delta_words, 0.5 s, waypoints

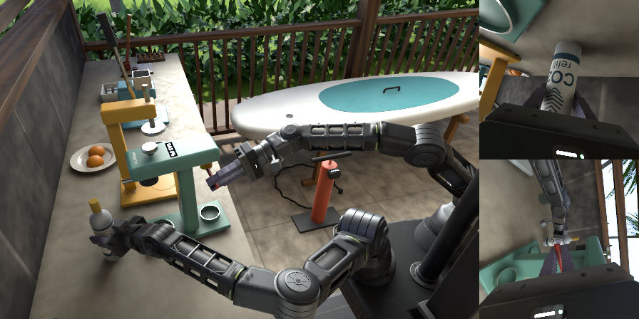R -76 616 663, -86 34 -37, -32 -94 -14, 12. L -396 754 606, -79 42 44, -49 0 -87, 57. Camera 856, 0 62 78, 100 0 0

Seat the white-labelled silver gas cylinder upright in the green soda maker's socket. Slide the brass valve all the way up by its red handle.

R up 13 close 11 L up 7 tipaway 0 close 33
